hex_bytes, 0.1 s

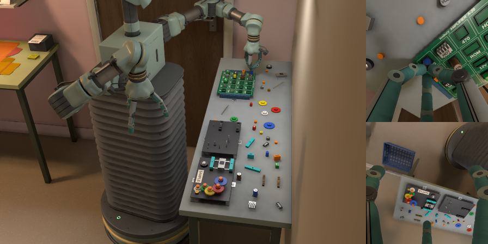R -176 843 1203, 0 100 0, 38 0 93, 142, tips 0 -82 147, 71 41 147, -71 41 147. L 311 1094 1975, 0 100 0, -40 0 -92, 6, tips 0 10 147, 8 -5 147, -10 -6 147. Base. Camera 1164, -3 59 81, 100 4 0

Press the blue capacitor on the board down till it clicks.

8008008008008008000008008008008008008008008008007FE7FB809800800800FFF8007ED7FF800800800800800800800800800
